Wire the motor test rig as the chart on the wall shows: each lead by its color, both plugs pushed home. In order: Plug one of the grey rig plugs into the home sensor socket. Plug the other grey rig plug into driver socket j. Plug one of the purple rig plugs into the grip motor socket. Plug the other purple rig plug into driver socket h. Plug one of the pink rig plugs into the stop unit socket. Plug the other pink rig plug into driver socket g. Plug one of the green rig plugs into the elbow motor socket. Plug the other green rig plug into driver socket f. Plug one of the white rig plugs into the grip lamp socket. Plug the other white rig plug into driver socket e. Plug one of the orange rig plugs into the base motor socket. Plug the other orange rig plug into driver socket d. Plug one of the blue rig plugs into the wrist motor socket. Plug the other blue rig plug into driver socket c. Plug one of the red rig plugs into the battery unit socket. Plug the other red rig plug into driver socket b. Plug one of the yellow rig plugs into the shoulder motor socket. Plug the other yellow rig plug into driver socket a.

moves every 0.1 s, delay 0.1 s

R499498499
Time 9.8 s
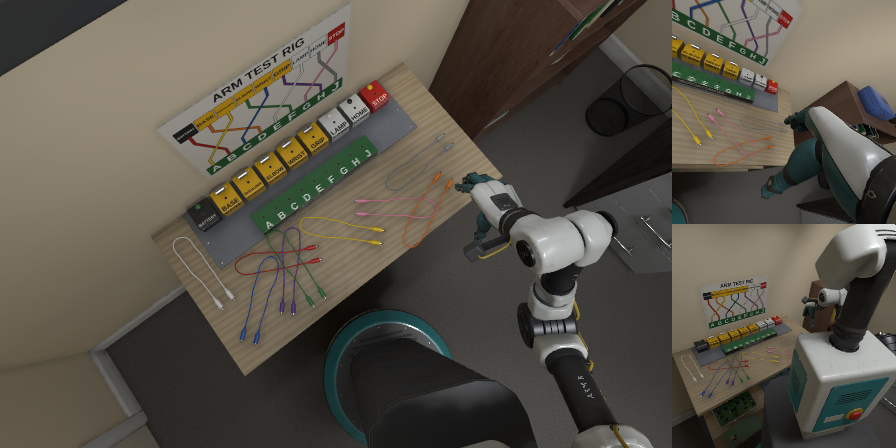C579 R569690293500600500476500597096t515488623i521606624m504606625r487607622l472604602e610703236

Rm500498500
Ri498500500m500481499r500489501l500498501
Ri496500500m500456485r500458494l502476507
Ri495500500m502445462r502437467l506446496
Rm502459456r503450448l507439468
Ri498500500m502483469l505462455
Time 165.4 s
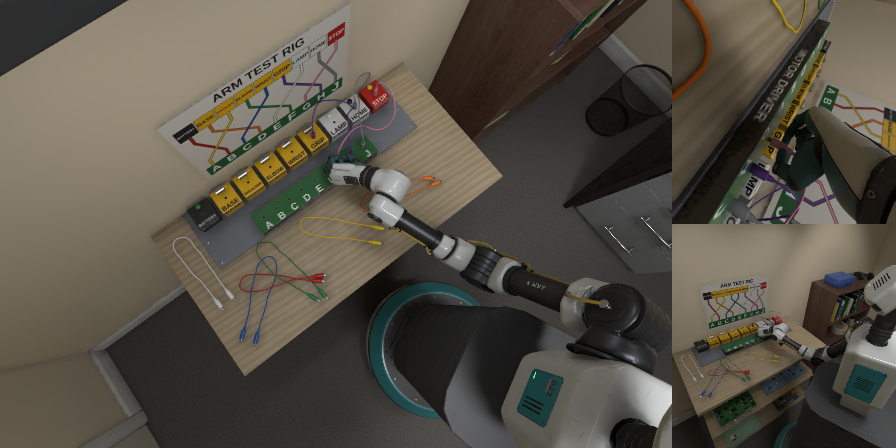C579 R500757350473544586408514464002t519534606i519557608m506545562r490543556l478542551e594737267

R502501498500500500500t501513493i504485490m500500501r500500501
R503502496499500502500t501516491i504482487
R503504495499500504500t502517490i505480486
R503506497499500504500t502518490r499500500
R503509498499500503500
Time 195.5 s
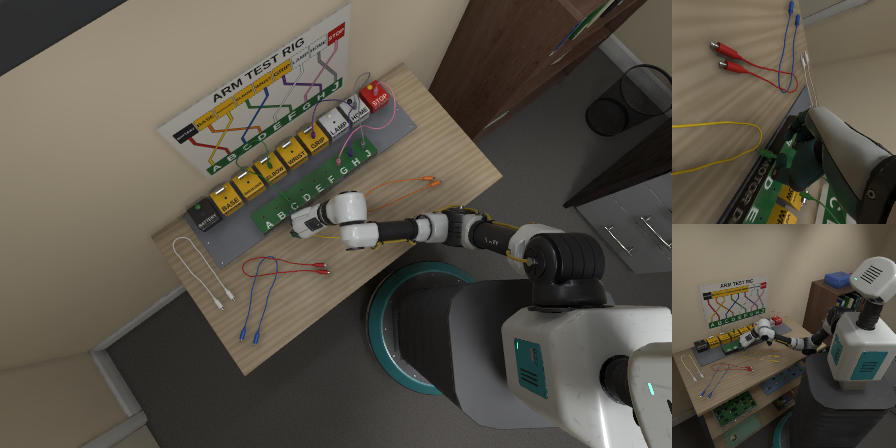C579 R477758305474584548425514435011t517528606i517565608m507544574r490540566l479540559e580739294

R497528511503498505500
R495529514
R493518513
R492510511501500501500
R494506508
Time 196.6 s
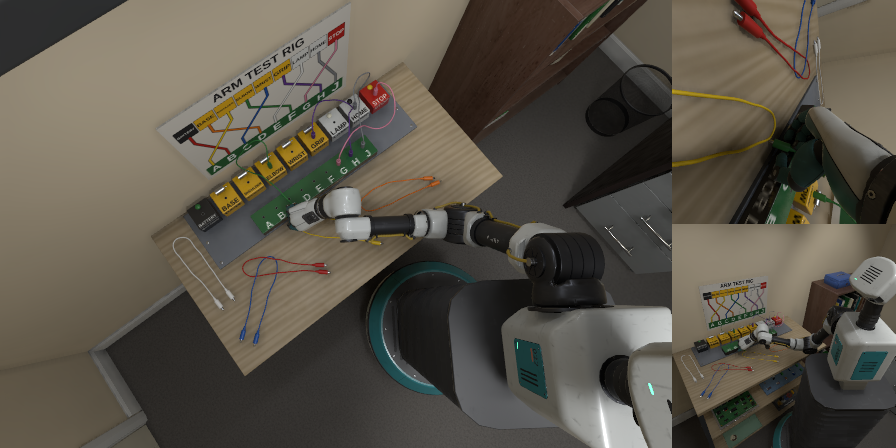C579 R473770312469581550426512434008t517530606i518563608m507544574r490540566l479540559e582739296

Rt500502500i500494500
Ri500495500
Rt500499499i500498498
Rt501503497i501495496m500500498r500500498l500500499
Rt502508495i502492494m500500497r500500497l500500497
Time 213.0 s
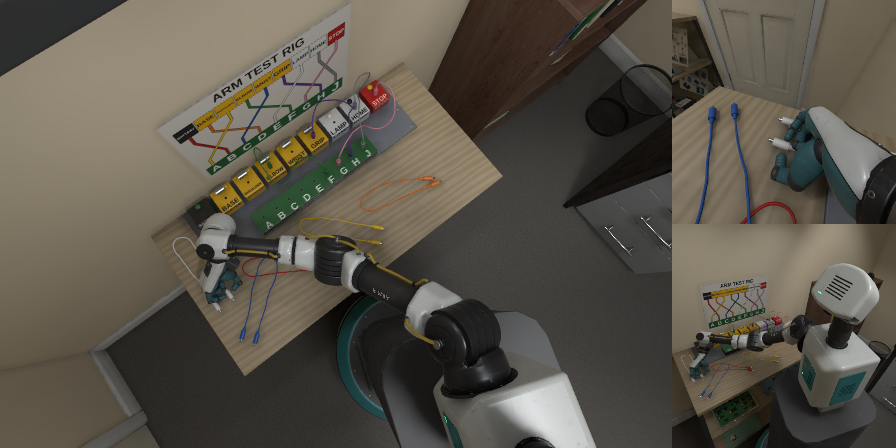C579 R424775252535584459424499435011t519528606i518565607m506543574r490540566l478539559e499716270

Rt499505500i500496501
R502503499
hold
Ri500496500
Ri500496501
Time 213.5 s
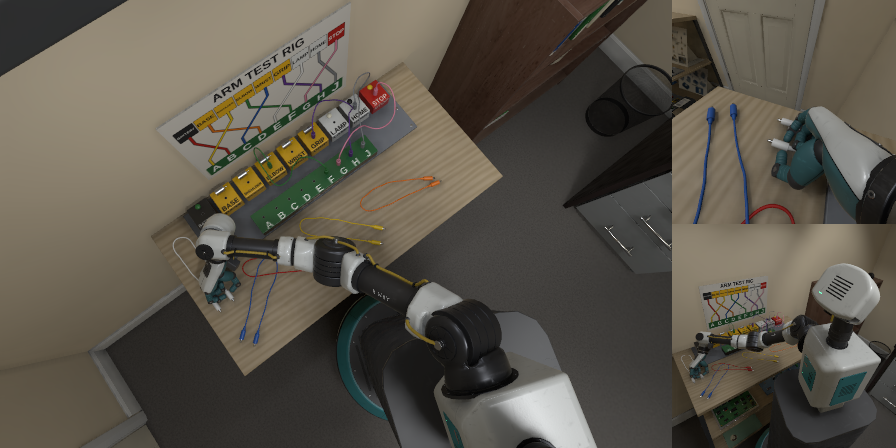C579 R424775252534585459424499435005t519532606i518562607m506543574r490540566l478539559e499716270

Rt499498501i501496501
Rt499497501i501496501
Ri500496501
Rt499502499i500499499
Rt499507498i500495497m500500497r500500498l501500498
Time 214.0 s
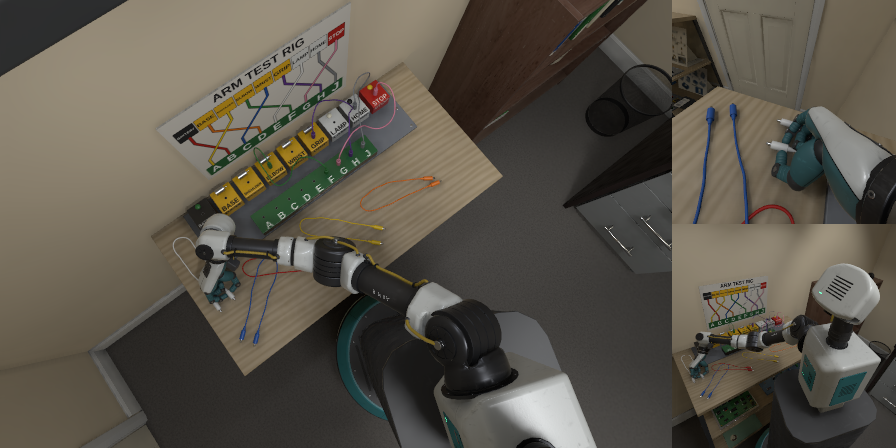C579 R424775252534585459424499435004t519532606i519557607m506543574r490540566l478539559e499716270

Rt500511496i501492495r500500497
Rt500511496i502491496m500500497l501501497
R504499500m500500497r500500497
R504493500m500500497r500500497l501501498
R503485500t500510495i501490495m500500497r500500497l500500498
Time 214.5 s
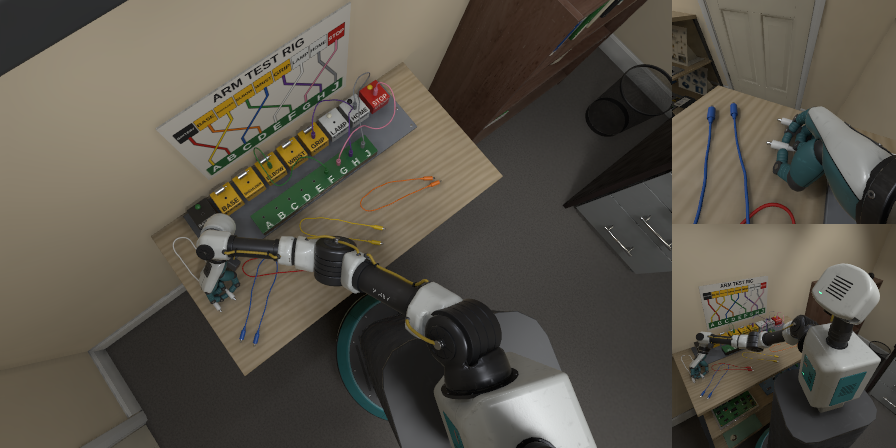C579 R424775252535585459424500435001t518535606i520557607m507543569r490540562l479540556e500717271

R502475499t500509496i500492496m500500497r500500497l500500498
R502473499t501505498i500495498m500500497l500500498
R502475499t500504498i500496498m500500497r500501497l500501498
R501483499m500500497l500501498
R501491500m500501498r500501498l500501498
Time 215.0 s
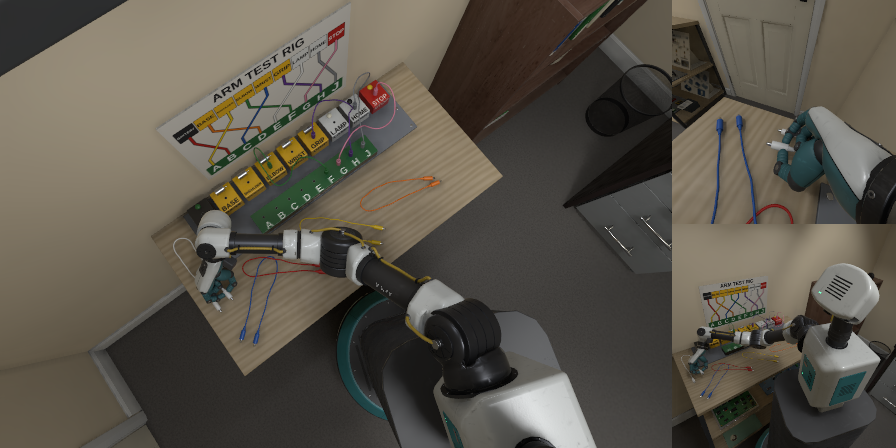C579 R425764252535585459424500435001t517534606i518557608m507543565r490541558l478541552e503716276

Rm500501498r500501498
hold
hold
R502482499m500501500r500502499
R502464499
R502446499
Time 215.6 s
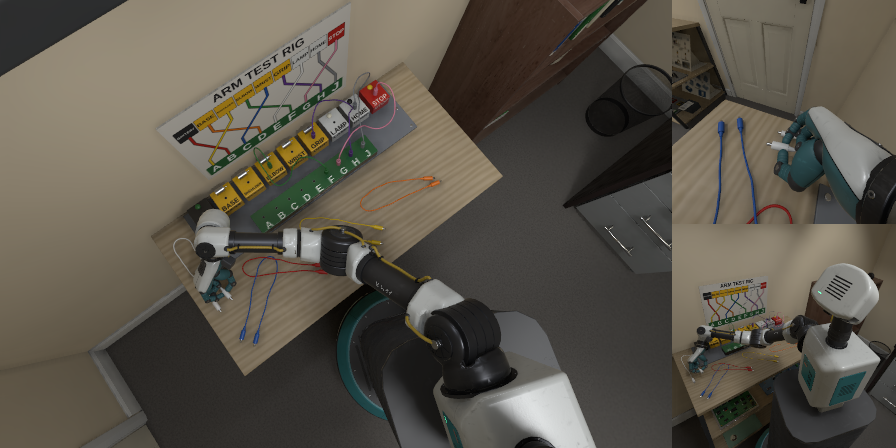C579 R425760252535584459424500435002t517534606i518557608m507545563r490543556l478541551e504714279

R502438498
R502432497
R502431496499500501500t501506497i501494497
R502430495498498504500t501507497i501493497
R503431495498496508500t501508496i501492496
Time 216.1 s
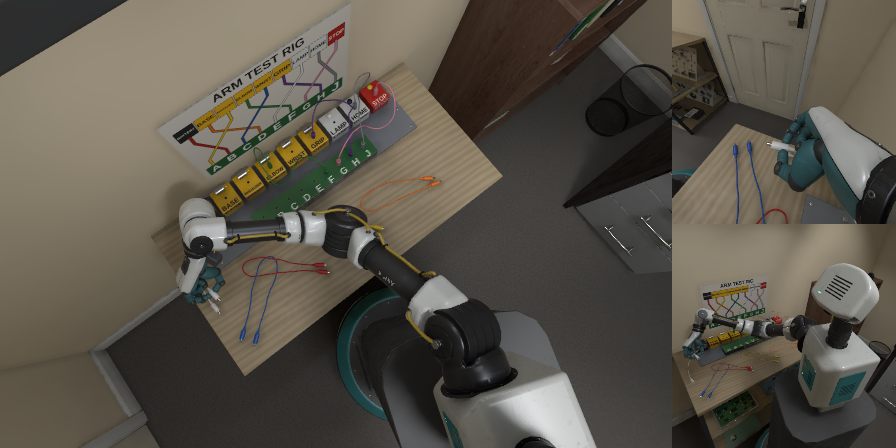C579 R425728251534585459424499435002t517534606i518557608m507545563r490543556l478541551e504704288

R504431495497494512500t501507497i501494497
R505431494495493516500t501508496i501493496
R505431494494492518500t501509495i502492495
R505432495494492519500t501510495i502491495
R505432495495492519500t501511495
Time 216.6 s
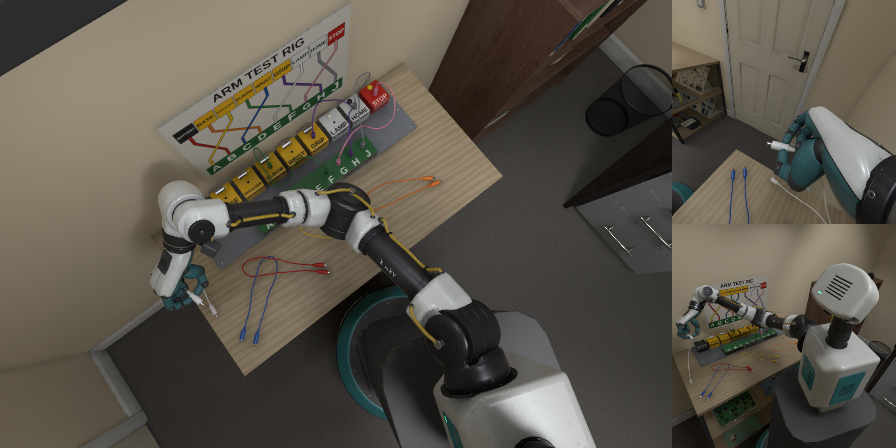C579 R426694249516589457436476427002t517534606i519557607m507545563r490543556l478541551e504690296

R506432496495492518500
R506432496495493516500
R507431498495494514500
R507433499497496510500t501509495
R508436499498497506500t501508496i501492496
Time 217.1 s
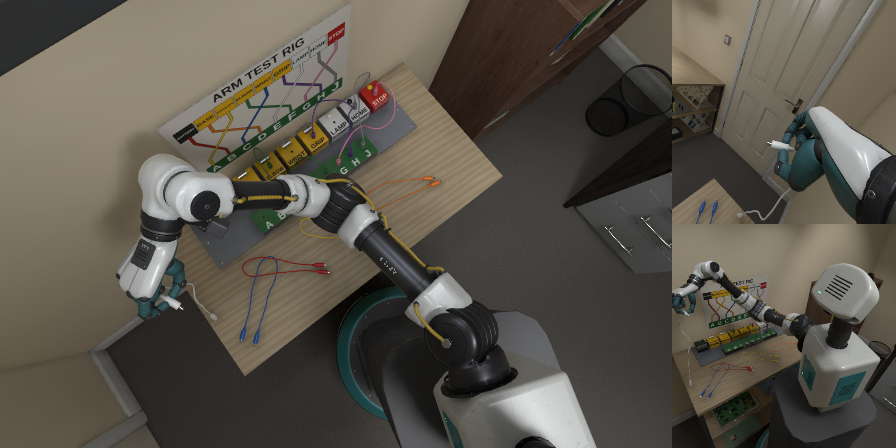C579 R428660247496587451455455423001t517535606i519557607m507545563r490543556l478541551e497680293

R515458499t501507496i501493496
R523481499500498501500t501508496i501492496
R528494498500496501500t501507496i501493496
R528496494499493500500t501505498i500496498
R526496488499492500500
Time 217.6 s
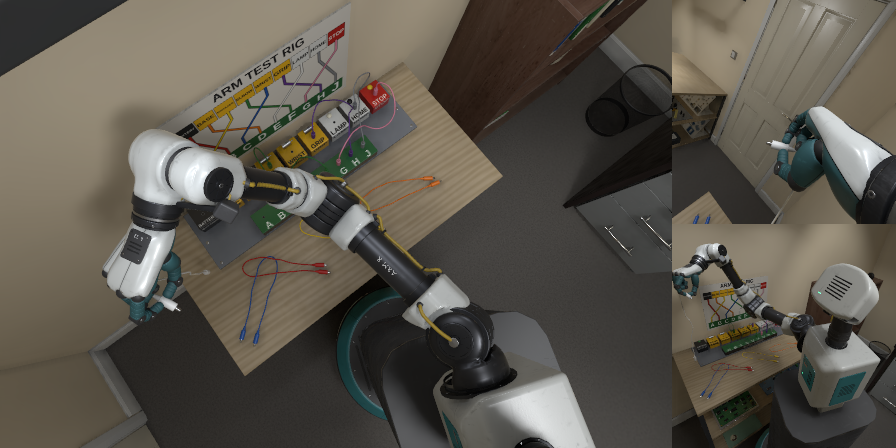C579 R437645247495586450461452421002t517534606i519557607m507545563r490543556l478541551e499675296

R524497483500491500500
R523497481500491501500
R522498481500490501500
R521498481500490501500
R520498480500490501500
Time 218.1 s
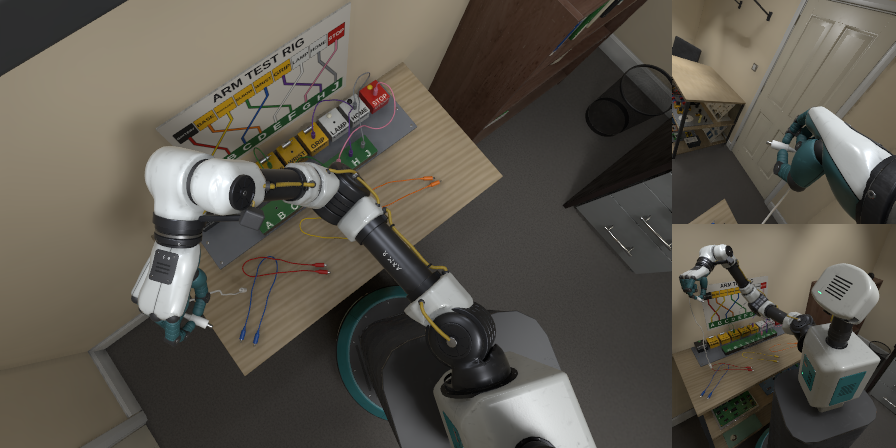C579 R448645239503586449475452416002t518534606i518557608m507545563r490543556l478541551e501675298

R520497478499490501500
R519498478499490500500
R516498482500491500500
R511498487500493500500
R507498492
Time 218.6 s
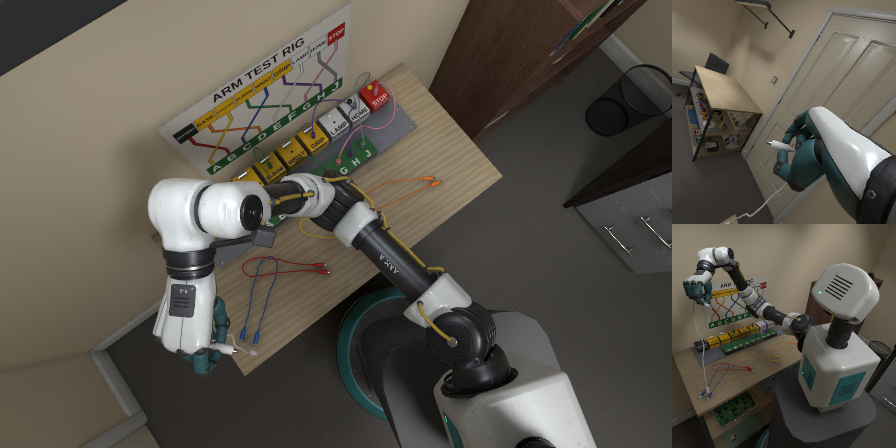C579 R457645229510586450489451414002t518534606i518557608m507545563r490543556l478541551e497677294

R505498495
hold
hold
hold
hold
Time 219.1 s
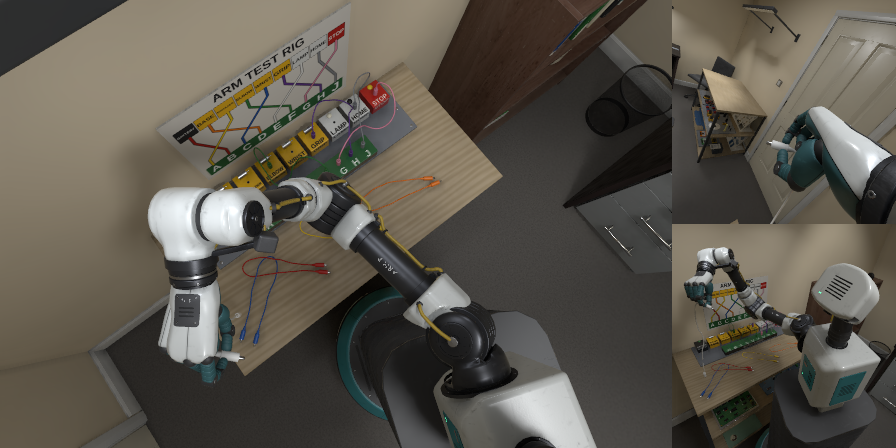C579 R459645228511586450491451413002t518534606i518557608m507545563r490543556l478541551e497678294

hold
hold
B499499498
B495496492
B489492483
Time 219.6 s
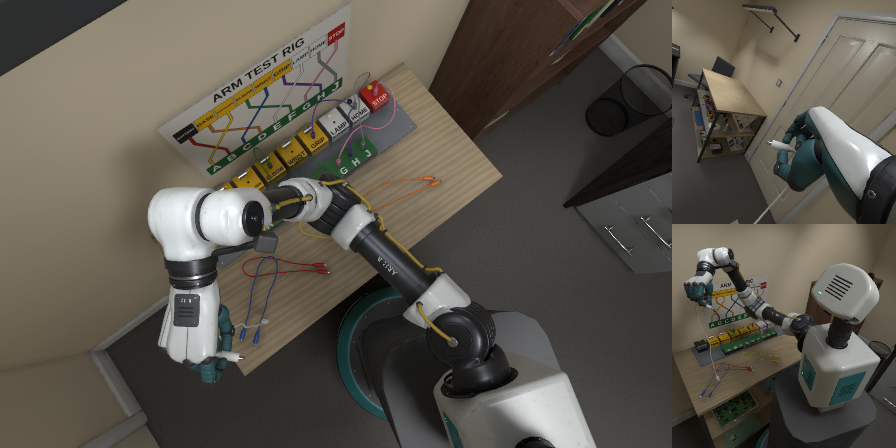C579 R459645228511586450490451413002t518534606i518557608m507545563r490543556l478541551e498678295

B482488473
R504498503500500501500 B476484463
B471480455
B466477449
B463476445
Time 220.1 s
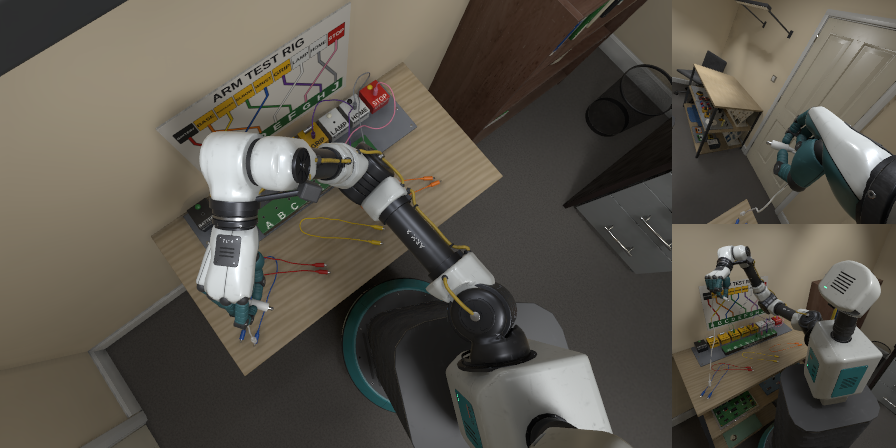C579 R473645253505586449480451415002t518534606i518557608m507545563r490543556l478541551e524677317

B461474441
B460474438
R502498498 B460474439
B461475442
B464476445
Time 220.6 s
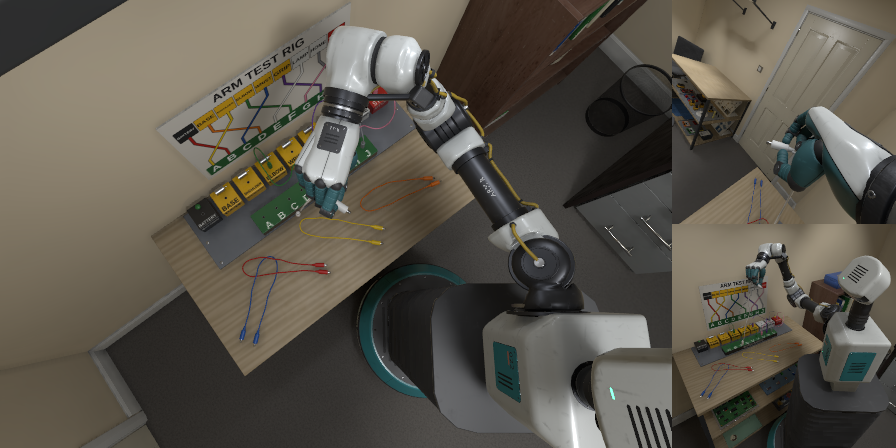C579 R505645291493586449462451422002t518534606i518557608m507545563r490543556l478541551e568678342

B467478450
B472481457
B478485466
B484489476
B490493485
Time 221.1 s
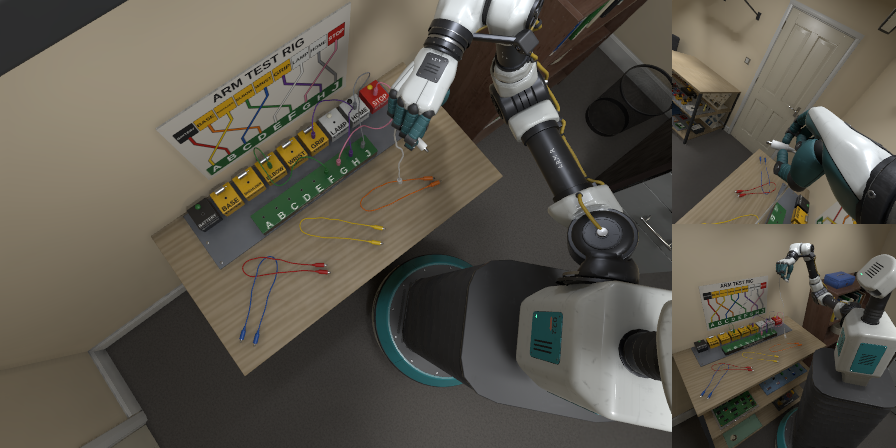C579 R534645314485586451450450429002t518534606i518557608m507545563r490543556l478541551e600678354

hold
hold
Rt499505498
hold
hold
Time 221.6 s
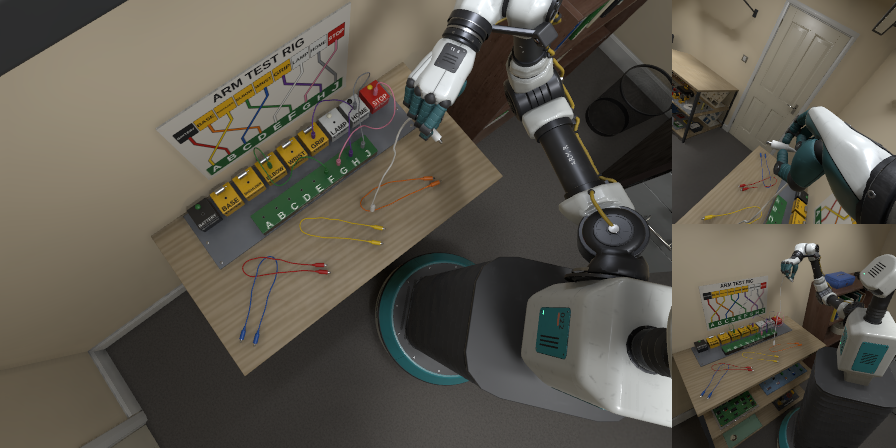C579 R536645316485586451449451429002t517534606i518557608m507545563r490543556l478541551e602678354

hold
hold
hold
hold
R502498496
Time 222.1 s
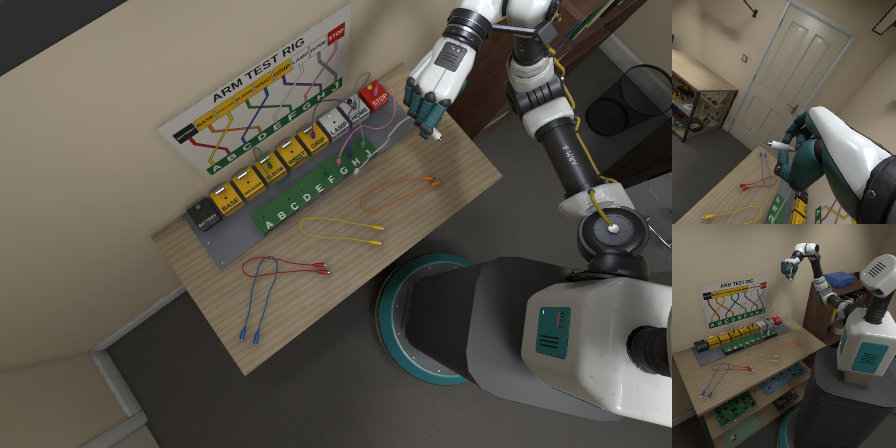C579 R536645316485586451449451429002t516534607i518557608m507545563r490543556l478541551e603678354

R504498494500499500500
R506499492
R507499491500498500500
R507499490500497499500
R507498489500497499500
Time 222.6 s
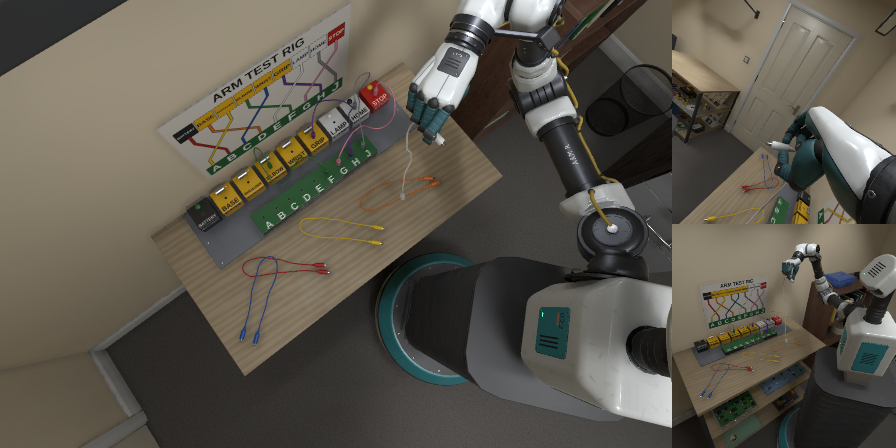C579 R539645313486586451450451428002t516534607i518557608m507545563r490543556l478541551e605677355

R506498489
R507498489500498500500
R507499489500497499500
R507499490500496499500
R506500490500496499500
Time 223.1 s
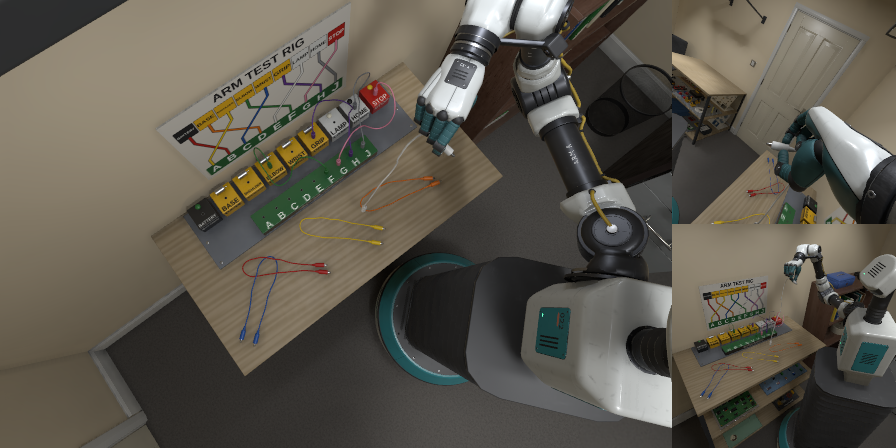C579 R542645308490586450453452426002t516534607i518557608m507545563r490543556l478541551e605677355

R506500491500496500500
R505501495500497499500t502505497
R502504502500497499500
R492520516
R481537529501499500500
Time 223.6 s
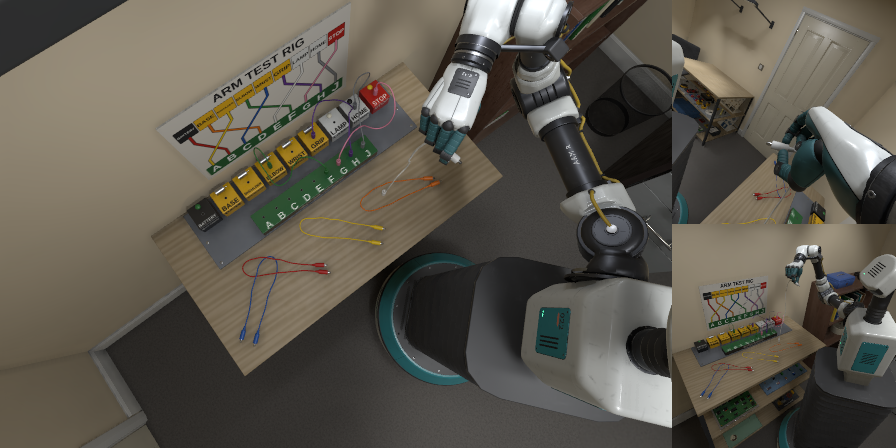C579 R544647307494586450457452423002t518534606i518557608m507545563r490543556l478541551e606678355

R474543539502501501500
R471540543505503504500t500506497i501495497
R470535544511506508500t500507497i501494497
R470533544517509511500t500508496i501493496
R471530542521512514500t501509496i502492496
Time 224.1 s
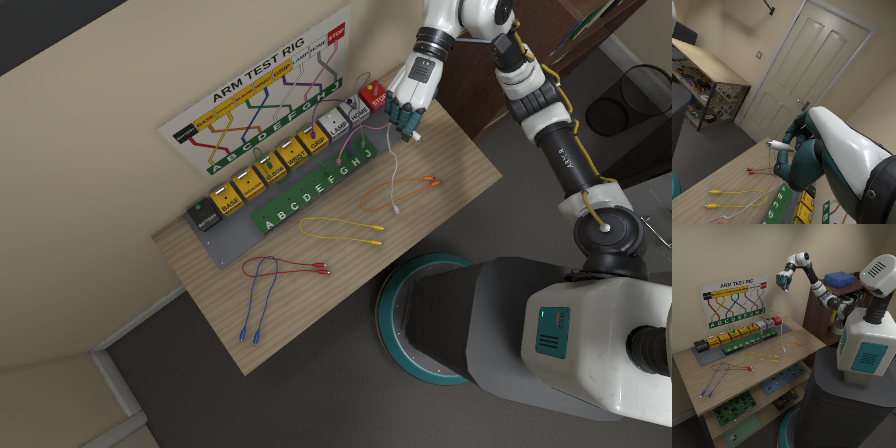C579 R529668329485590458456456422002t517534606i519557607m507545563r490543556l478541551e604685353

R472530542522513516500t501510495i502491495
R473530541524514517500t501511495
R474530539524514517500t501512494i501490495
R474532537524514517500
R475535536524514517500
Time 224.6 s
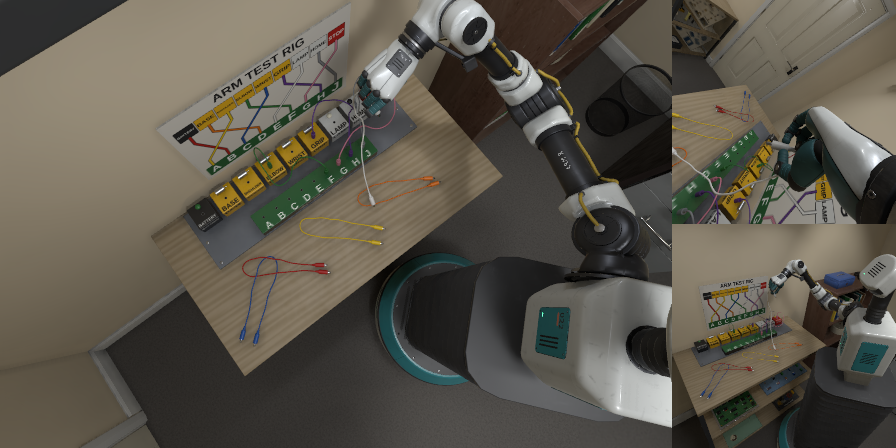C579 R514685352456590500447474419001t517535606i518557608m507545563r490543556l478541551e611689353

R476539535524514517500
R476543533524514518500
R478548529522512517500
R480552526520511515500
R483558522517510513500
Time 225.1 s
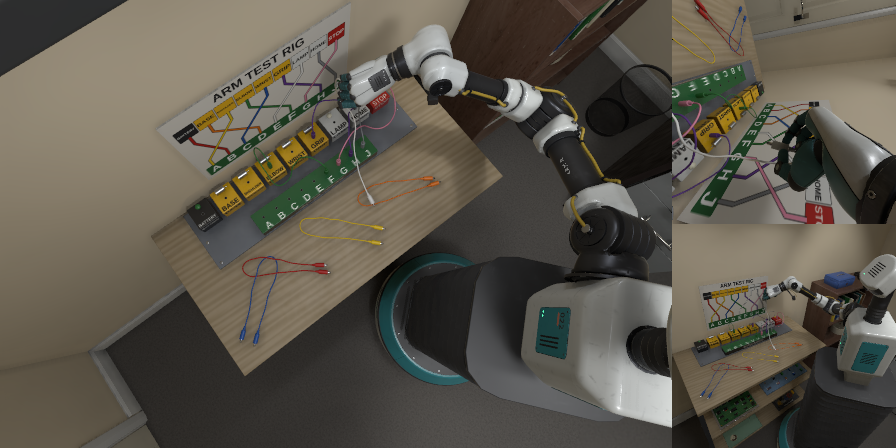C579 R502708371439566543434488425001t517535606i518557608m507545563r490543556l478541551e618703348

R486559517514508511500
R492550511509505507500
R495537505
R498521501
R499510499t501508496i501493496
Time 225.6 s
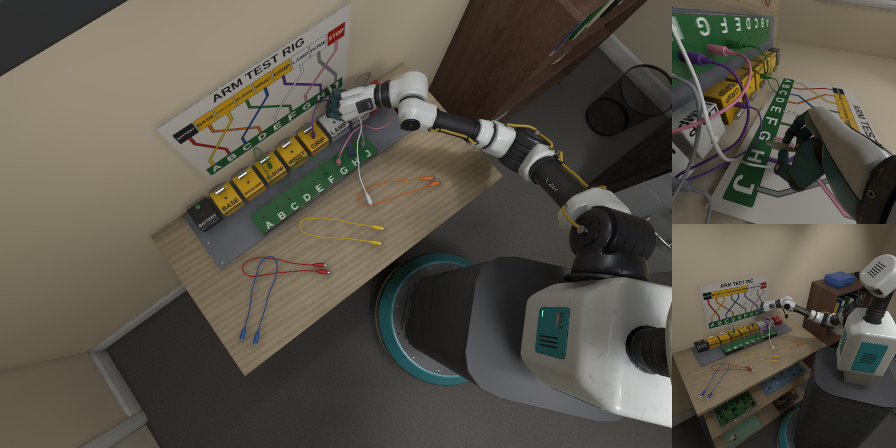C579 R496733379437551559429492430001t517535606i518557608m507545563r490543556l478541551e615719337

R500502499t501505498i501495498m500500499
hold
hold
hold
R502519499502500502500
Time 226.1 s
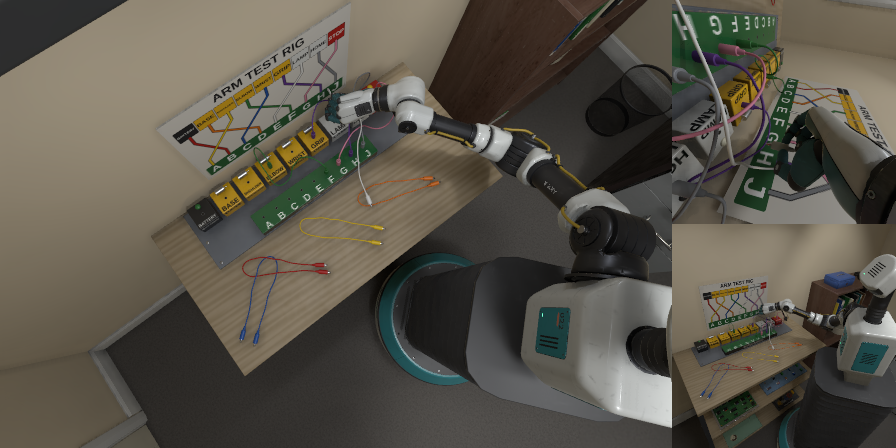C579 R496735380437550559429492430002t517534607i519557608m507545562r490543556l478541551e615719336

R503539499504500503500
R503544499504500502500t501506497i501494497m500500501
R501529499i501495497
R501518499t500505497
R501512498
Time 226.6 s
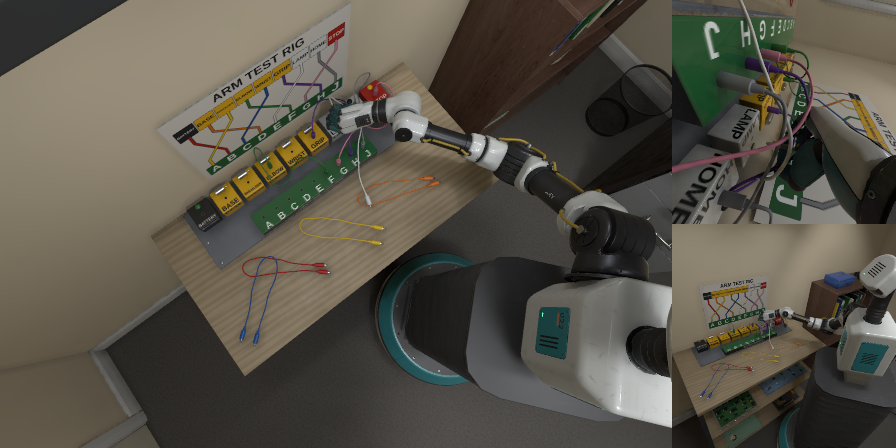C579 R497751380435546561429493430002t517535606i519557608m507545563r490543556l478541551e615725331

R501507498t501505498
R500505498
R500503499
R501503499
R501502499
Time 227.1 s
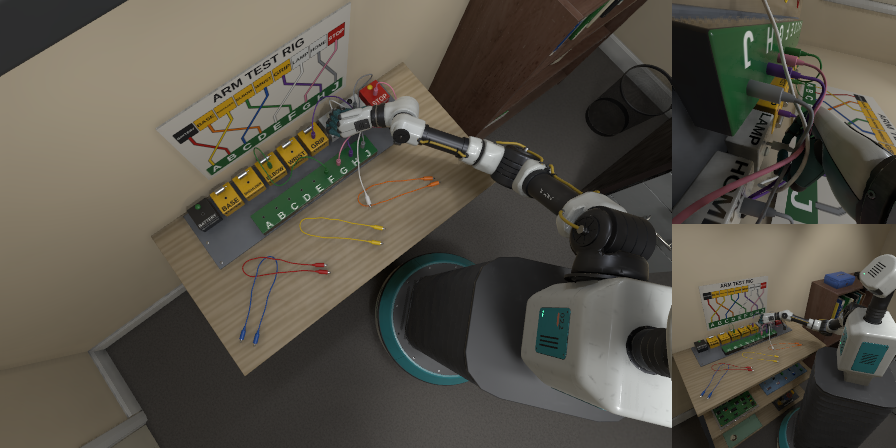C579 R496755380435546561429493430002t517534606i519557608m507545563r490543556l478541551e614726330

Rt501507497i501494497
Rt501508496i501493496
Rt501509496i501492496
R501500499t502510495i502491495
Rt502511495i502490495
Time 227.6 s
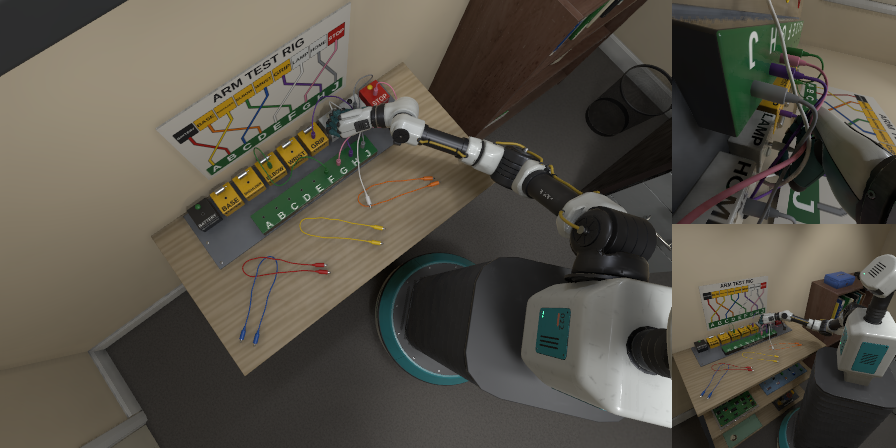C579 R496755380435546561429493430002t517535606i519557607m507545563r490543556l478541551e614726329

hold
R501501499t503517491i503485491r499500501
R501502498500500501500t503520488i504482488
R500504498499500501500i504481487
R501506498498500502500t503521487r500500499
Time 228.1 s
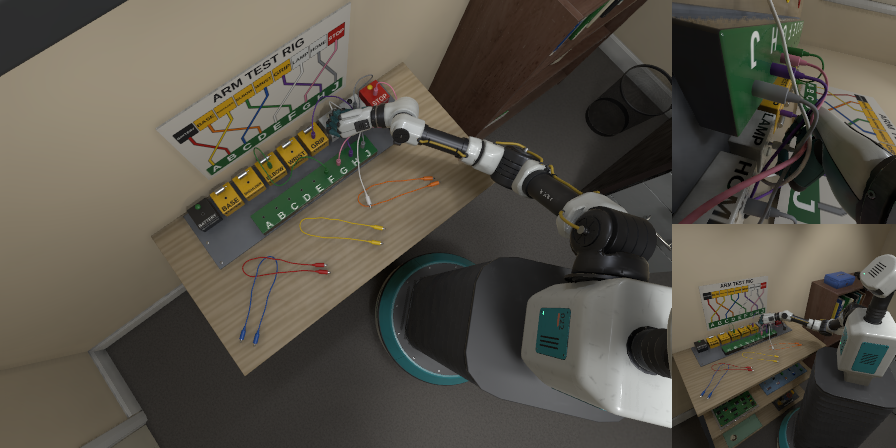C579 R497755380435545561429492430001t517535606i519557608m507545563r490543556l478541551e614726329

R501508499497500502500
R501510499497500502500
R501510499
R501508499
R501506499
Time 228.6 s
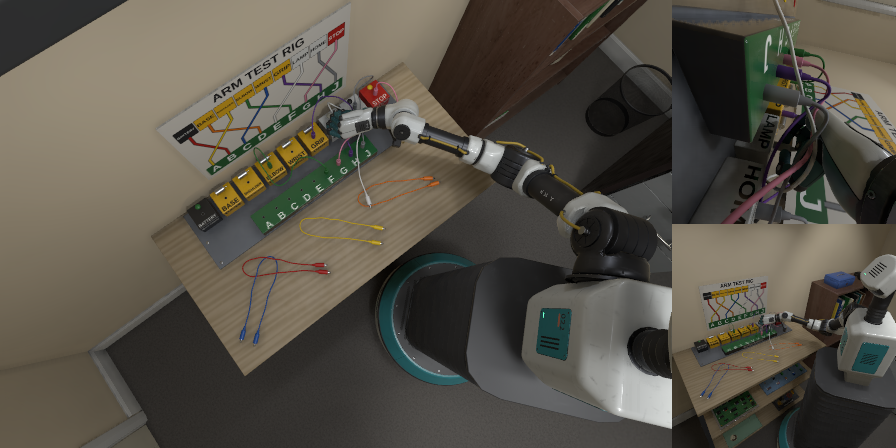C579 R496757380433545559430487430000t515536606i519557607m507545563r490543556l478541551e613725330

R501504498501500498500
R501502498
R501502498501501498500
hold
hold
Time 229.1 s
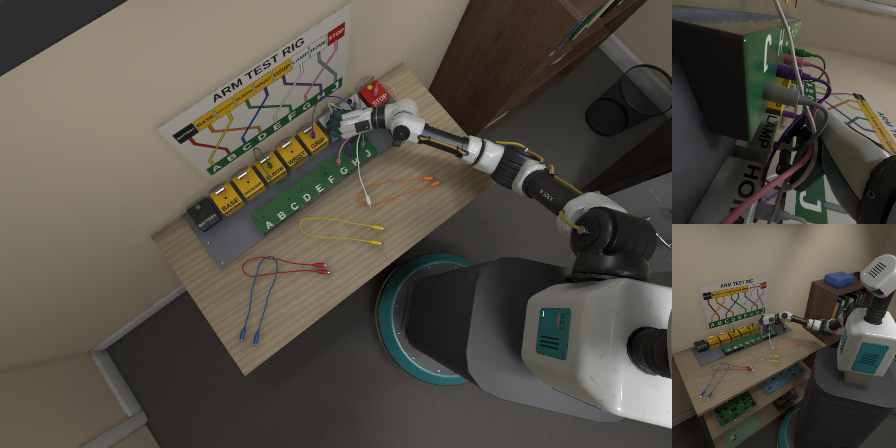C579 R496757380434546560429489430000t515536606i519557608m507545563r490543556l478541551e613726329

hold
R500500498t505518489i504483489r500500501
R501498497t504509495i502493495m500499505r500499502l501498502
R504496494t503498499i500505499m500500507r500499505l501498505
R510493490t502493501i499509500m500499509r500498505l501498507
R516488484t501492502i497509501m500499507l500499506
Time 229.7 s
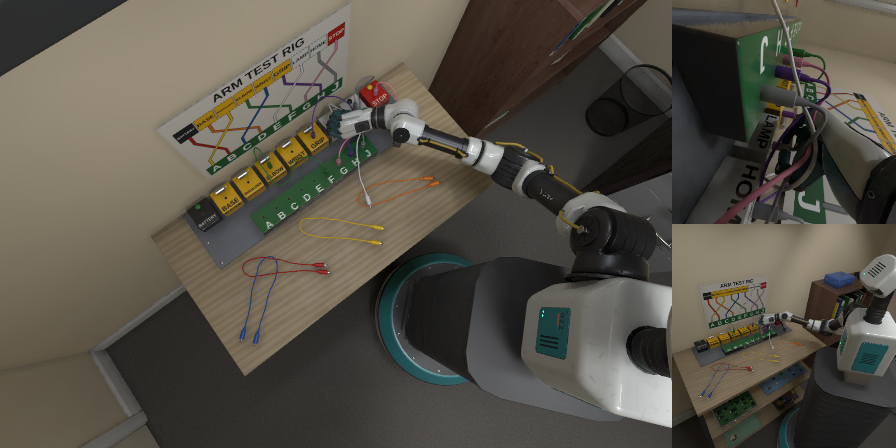C579 R497757379435546560429490430003t517534606i519559607m507545569r490542560l479539554e616726329

R519481481500500500500t500493501i498506501r500500502
R520476478498500499500i499501501r500500502
R518473476495501497500t500500499r500500502
R516475475488503492500i500499500r500500502
R514480475482504488500t500502500r500500502
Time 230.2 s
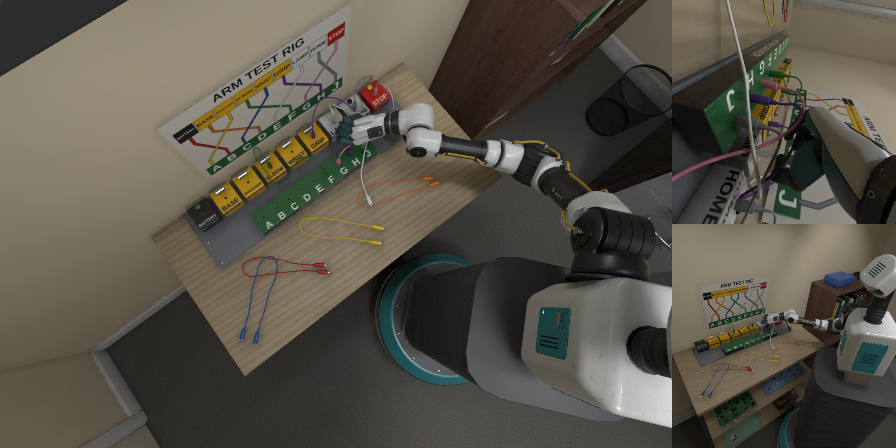C579 R506747369437551558428489431013t517527607i517566608m507543574r490541564l478539559e630722333

R512485477477505485500t500501500
R510489477475505483500r500499501
R509492477473505482500r500499501
R508496478474505483500
R507499478473506482500
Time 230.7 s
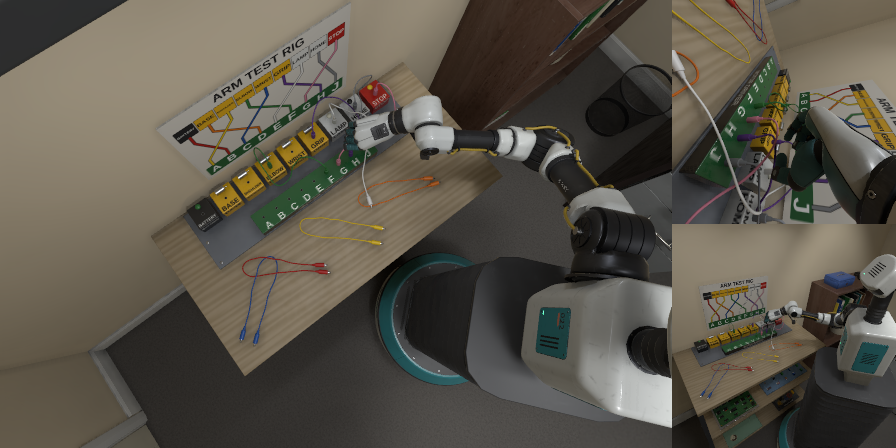C579 R513743356460585533419484444011t517528606i517565608m507543574r490540566l478539559e627715340

R506502478473506482500
R506504478473505482500
R506507478473505482500
R506511477474505482500
R506515476474505483500
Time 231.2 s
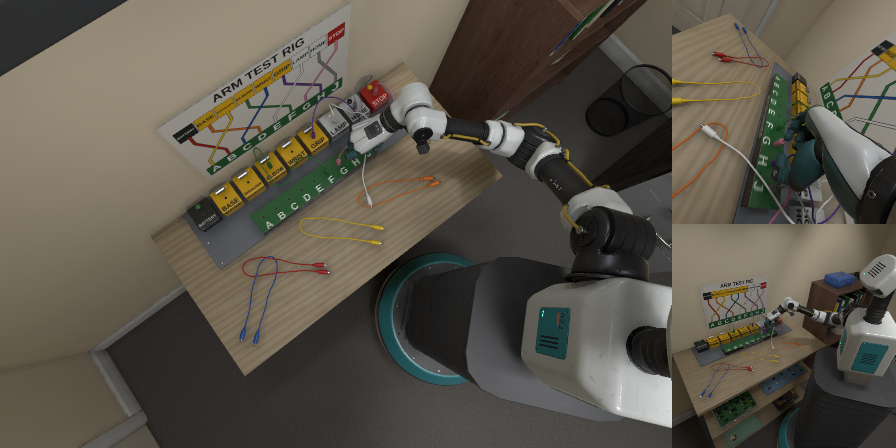C579 R517746344491599491409488460011t517528606i517565608m507543574r490540566l478539559e617717338

R507520474474506483500
R508525473475506483500
R508526474481504487500
R507525478488502492500
R505517485495501496500
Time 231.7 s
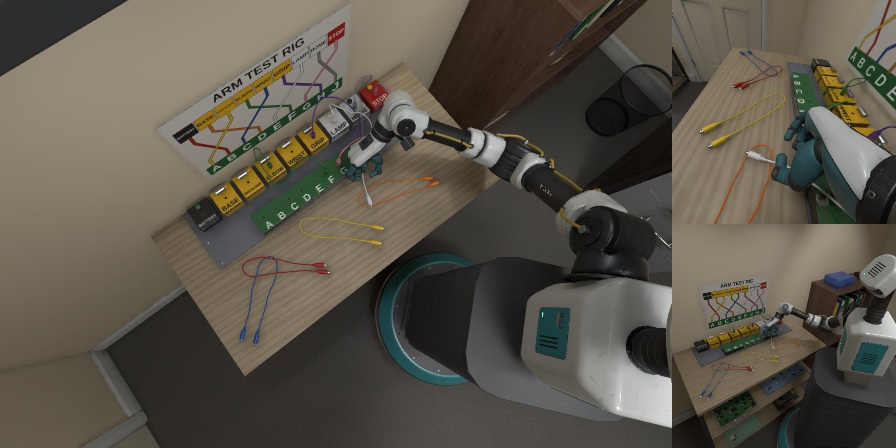C579 R521758330514587452404499471011t517528606i517565608m507543574r490540566l478539559e611724331

R503509492
R501502497500500500500
R501500499
hold
hold
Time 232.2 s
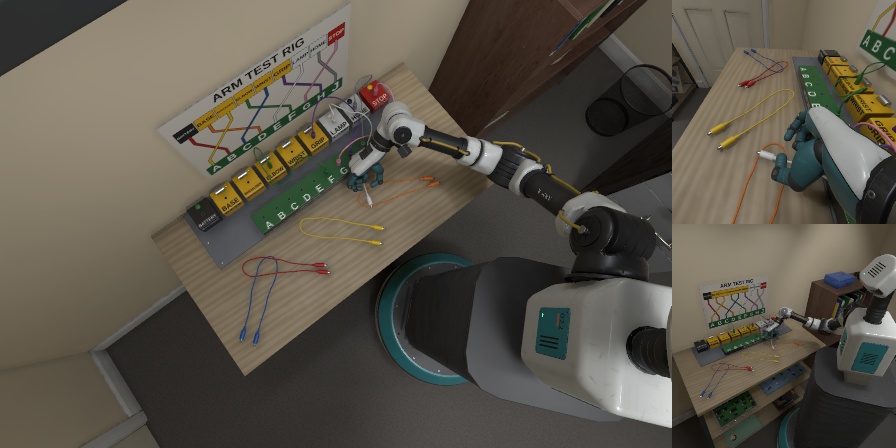C579 R522762327516585449404500471011t517528606i517565608m507543574r490540566l478539559e611725330

hold
R507510490
R513522482500499500500
R513526483
R507521491
R502518497
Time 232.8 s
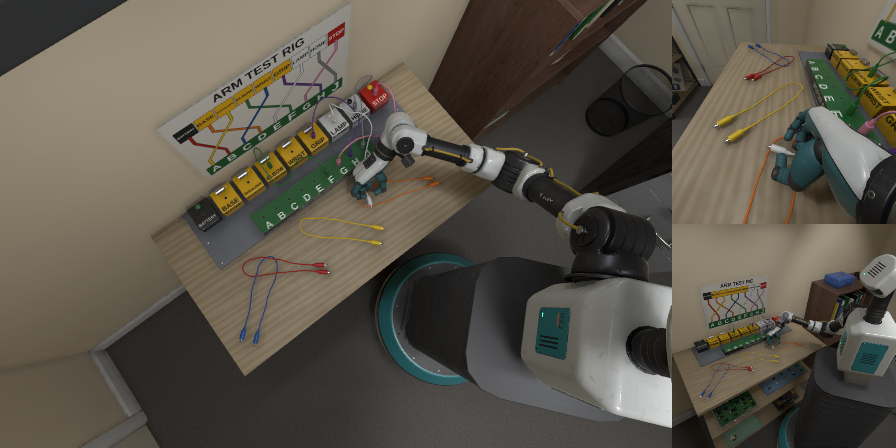C579 R526771322516585449405500470011t517528606i517565608m507543574r490540566l478539559e615729326

R500515498
R500509499
hold
Rt499505500i500496500
hold
